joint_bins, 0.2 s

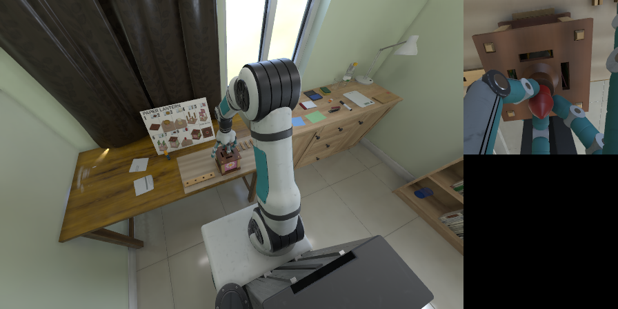R joints 2 24 113 -2 43 150, 540 -25 931, -1 -3 -100, -87 -48 2, 17, tips 0 -16 145, 100 -33 140, 10 14 146, -10 14 146, -89 -29 145. Torso joints 683. Base. Head -22 53. Camera 11 159 1621, 56 -22 -80, -37 -93 0

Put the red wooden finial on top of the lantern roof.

128 129 128 128 126 128 4 128 128 128 128 128 128 128 128 128 128 128 128 128 128 128 128 128 128 128 128 128
